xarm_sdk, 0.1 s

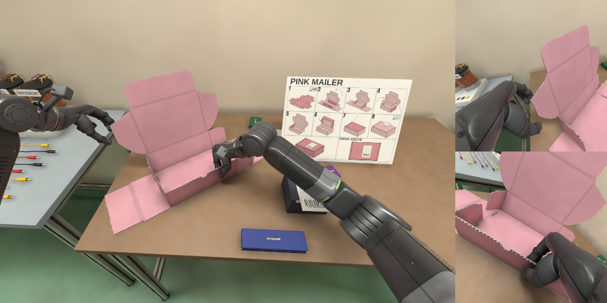R 515 30 46, -11 18 -98, 80 60 2, 0, tips 18 27 123, 21 39 121, 5 38 120, -10 43 56, -22 42 51. L 538 351 186, 18 -39 -90, -97 -23 -9, 47, tips 15 -16 125, 24 -78 125, 6 -78 126, -10 -40 66, -21 -39 60. Base. Head 0 42. Camera 86 1 543, 72 0 -69, 0 -100 0
right.set_servo_cartesian([515.1, 30.1, 45.5, 178.6, -12.0, 127.1])
right.set_gripper_position(0)
right.move_thumb(18.4, 27.2, 123.2)
right.move_index(20.8, 38.9, 121.2)
right.move_middle(5.0, 38.3, 119.7)
right.move_ring(-10.2, 42.8, 55.8)
right.move_little(-22.3, 42.1, 51.2)
left.set_servo_cartesian([538.5, 350.7, 185.5, -174.3, -24.9, -79.3])
left.set_gripper_position(419)
left.move_thumb(14.7, -15.8, 124.5)
left.move_index(23.6, -78.1, 125.0)
left.move_middle(6.2, -78.1, 125.7)
left.move_ring(-9.8, -39.9, 65.6)
left.move_little(-21.0, -38.7, 59.7)
base.move(0.0, 0.0, 0.0)
head.move(-0.1, 42.0)

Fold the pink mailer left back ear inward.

right.set_servo_cartesian([514.3, 28.9, 28.4, 179.0, -11.6, 126.8])
right.move_thumb(19.4, 63.5, 108.1)
right.move_index(16.7, 29.0, 115.2)
right.move_middle(3.7, 29.3, 113.6)
right.move_ring(-10.4, 43.0, 56.3)
right.move_little(-22.0, 42.2, 51.3)
left.set_servo_cartesian([516.6, 331.7, 184.5, -174.3, -24.8, -79.2])
left.move_thumb(14.7, -15.9, 124.5)
left.move_index(23.6, -78.3, 125.1)
left.move_ring(-9.8, -39.9, 65.4)
left.move_little(-20.7, -38.6, 59.8)
base.move(0.0, -0.1, 0.0)
